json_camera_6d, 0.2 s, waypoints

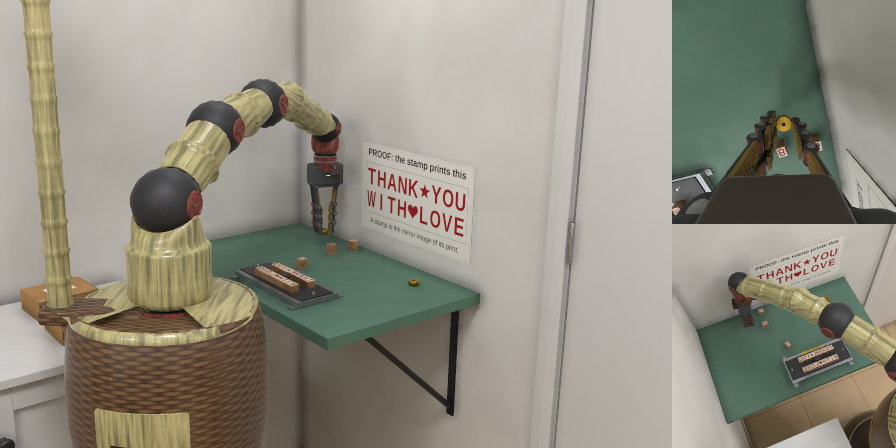R -31 5 2380, -1 96 28, 92 -10 37, 24. Camera 723, 1 -96 -28
{"arm": {"position": [-0.031, 0.005, 2.380], "rotation": [-0.386, -0.259, 0.885, 0.922, -0.097, 0.374], "gripper": 0.024}}

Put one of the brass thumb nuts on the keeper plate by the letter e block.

{"arm": {"position": [-0.053, 0.000, 2.345], "rotation": [-0.629, -0.216, 0.746, 0.777, -0.162, 0.608], "gripper": 0.016}}
